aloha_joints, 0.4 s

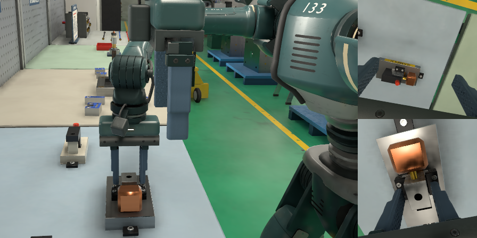R joints 91 6 -105 83 -88 76 -14, 451 32 67, 0 -1 -100, 100 -1 0, 40. L joints 129 65 -111 101 -72 101 -145, 421 351 293, 0 0 -100, 0 100 0, 110. Torso joints 435. Base. Camera 486 802 423, -16 -94 -29, -99 16 3
[2.252, 1.135, -1.945, 1.762, -1.252, 1.764, -2.536, 1.00, 1.582, 0.109, -1.828, 1.440, -1.530, 1.325, -0.236, 0.36, 0.435, 0.000, 0.000, 0.000]

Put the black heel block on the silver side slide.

[2.252, 1.133, -1.945, 1.761, -1.251, 1.764, -2.536, 1.00, 1.629, 0.233, -1.803, 1.491, -1.500, 1.364, -0.317, 0.54, 0.435, 0.000, 0.000, 0.000]
